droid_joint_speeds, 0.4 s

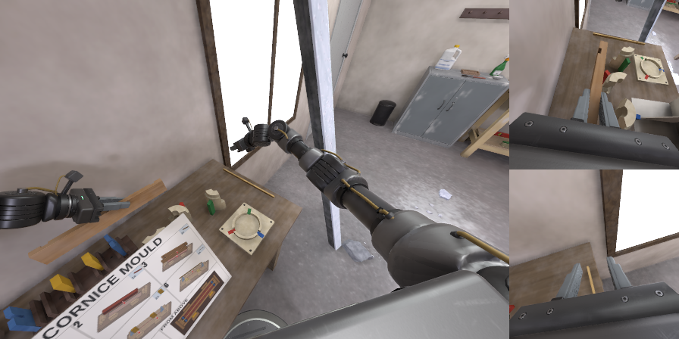R joints 64 11 -43 49 -44 -26 -130, 816 -86 184, 64 44 -62, 57 -82 0, 46. L joints 64 70 -68 107 -45 7 -110, 554 334 205, 43 -59 -68, -81 -59 0, 17. Torso joints 832. Base. Camera 131 -18 682, 70 -16 -70, -23 -97 0

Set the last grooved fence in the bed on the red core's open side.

[0.00, 0.00, 0.00, 0.00, 0.00, 0.00, 0.00, 0.58, -0.18, 0.70, 0.05, 0.41, 0.26, 0.16, 0.09, 1.00, 0.000, 0.000, 0.000, 0.000]
